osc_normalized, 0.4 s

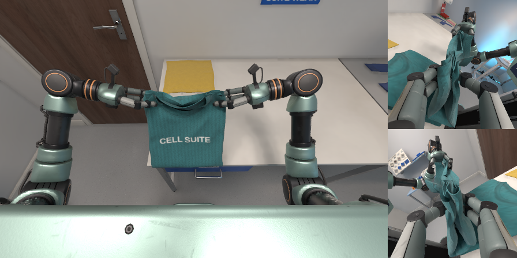R 443 -75 1054, -1 95 -32, 88 -15 -46, 5, tips 0 -10 143, 12 12 145, -12 12 146. L 441 130 1055, 1 -95 -32, -87 -16 46, 6, tips 0 11 143, 12 -13 146, -12 -12 146. Base. Head 0 58. Camera 122 0 1409, 53 0 -85, 0 -100 0

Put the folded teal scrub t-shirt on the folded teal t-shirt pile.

[0.052, 0.005, -0.044, -0.002, 0.037, -0.016, 0.99, 0.000, 0.000, 0.000, 0.000, 0.000, 0.000, 0.000, 0.000, 0.000, 0.054, 0.001, -0.043, 0.006, 0.041, 0.015, 1.00, 0.000, 0.000, 0.000, 0.000, 0.000, 0.000, 0.000, 0.000, 0.000, 0.000, 0.000, 0.000, 0.000, 0.000]
